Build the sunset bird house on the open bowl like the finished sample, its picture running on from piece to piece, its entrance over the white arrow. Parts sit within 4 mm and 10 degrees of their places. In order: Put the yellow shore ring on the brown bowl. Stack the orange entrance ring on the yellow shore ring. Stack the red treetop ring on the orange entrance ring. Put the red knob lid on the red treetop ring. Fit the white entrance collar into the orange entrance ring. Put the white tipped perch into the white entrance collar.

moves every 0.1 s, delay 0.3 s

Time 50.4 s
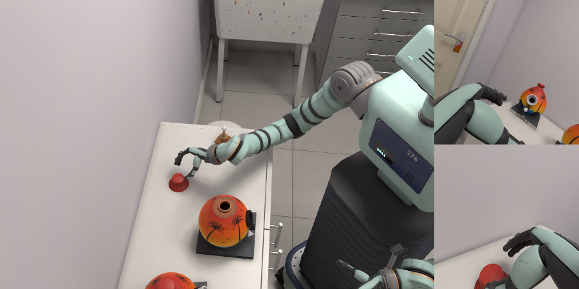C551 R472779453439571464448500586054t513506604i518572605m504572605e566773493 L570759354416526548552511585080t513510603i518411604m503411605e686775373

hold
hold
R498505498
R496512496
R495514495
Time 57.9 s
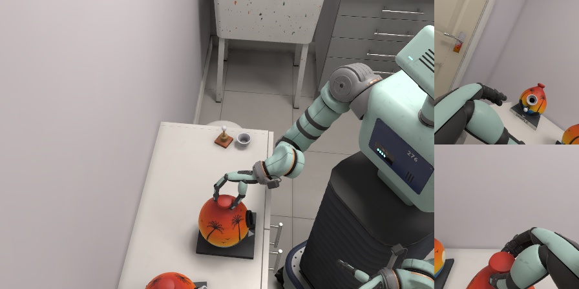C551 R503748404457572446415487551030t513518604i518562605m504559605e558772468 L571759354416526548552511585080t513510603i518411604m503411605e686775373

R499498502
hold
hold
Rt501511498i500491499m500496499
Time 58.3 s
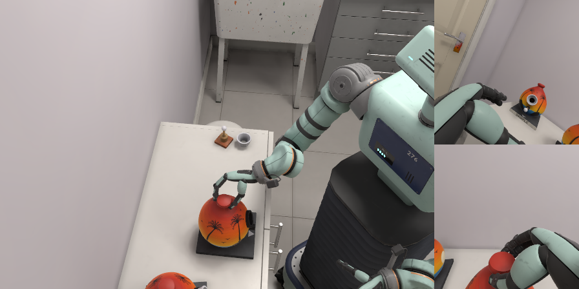C551 R503748405457572446415487551030t513518604i518562605m504559605e558772468 L571759354416526548552511585080t513510603i518411604m503411605e686775373

Rt500504500i500497500m500499500
Rt500499500i500501500m500501500
Rt500499500i500501500m500501500
Rt500499500i500502500m500502500
Rt500498500i500502500m500503500
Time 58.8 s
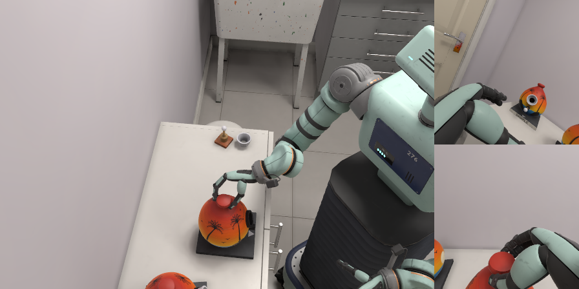C551 R503748405457572446415487551032t513517605i518563606m503559605e558772468 L571759354416526548552511585080t513510603i518411604m503411605e686775373

Rt500495500i500506500m500508500
Rt500489500i500511500m500512500
Ri499509500m500511500
Ri499505500
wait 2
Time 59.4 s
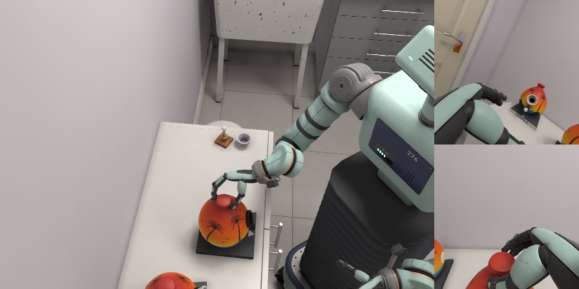C551 R503748405457572446415487551045t513511605i518570606m503567606e558772468 L571759354416526548552511585080t513510603i518411604m503411605e686775373

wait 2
R501498501
R502496502
R503493504
R504489505e499499497
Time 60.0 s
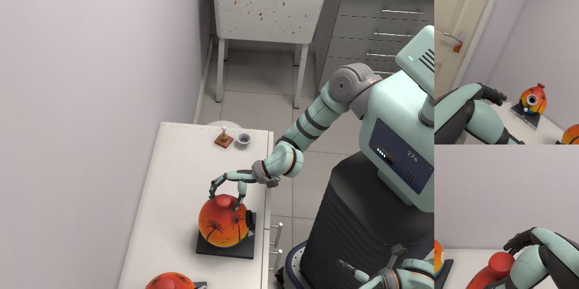C551 R503748405457572446415487551058t513504605i517575606m503574606e558772468 L571759354416526548552511585080t513510603i518411604m503411605e686775373

R505486507
R505484508
R505484507
R504489504
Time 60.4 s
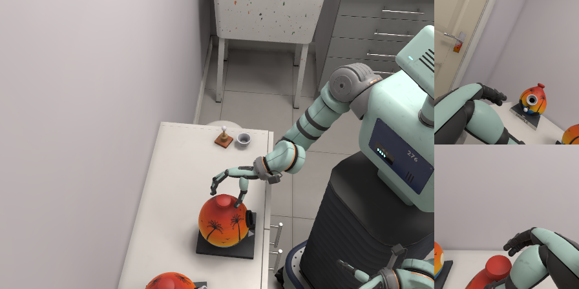C551 R504745406457572445415487550058t513504605i517575606m503574606e558772467 L571759354416526548552511585080t513510603i518411604m503411605e686775373

R502495502
hold
hold
hold
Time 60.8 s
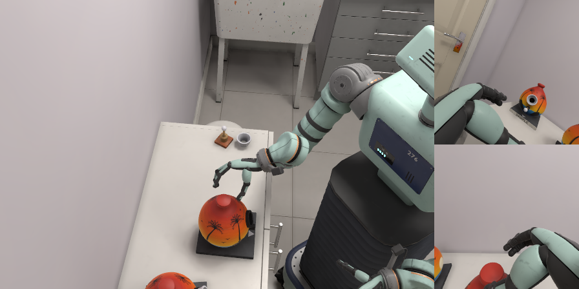C551 R506740408457572445415487550058t513504605i517575606m503574606e559771463 L571759354416526548552511585080t513510603i518411604m503411605e686775373

hold
B500500497
B500500488
B500500475
B500500462
B500500451
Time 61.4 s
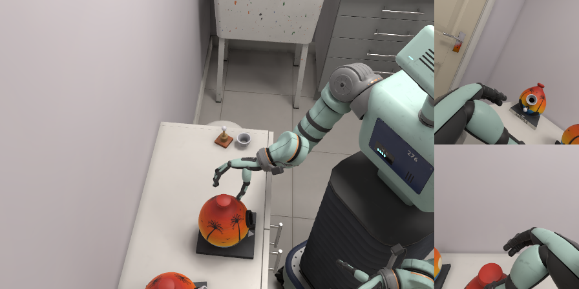C551 R506740409456572446415487551058t513504605i517575606m503574606e559771463 L570759355417526549553511584080t513510603i518411604m503411605e686775373

B500500441
B500500434
B500500428
B500500426
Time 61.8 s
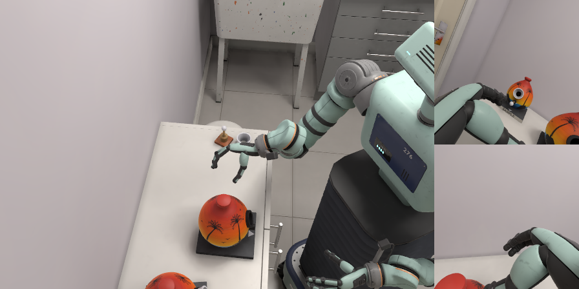C551 R504740426450572452422487561058t513504605i517575606m503574606e564771471 L561759363423526559563511577080t513510603i518411604m503411605e680775368

B500500426
B500500428
B500500432
B500500440
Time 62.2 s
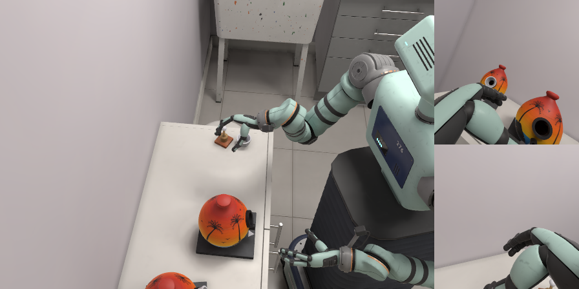C551 R507740455440572464437487577058t513504605i517575606m503574606e574771486 L549759382438526574578511561080t513510603i518411604m503411605e666775360

B500500449
B500500459
B500500472
B500500485
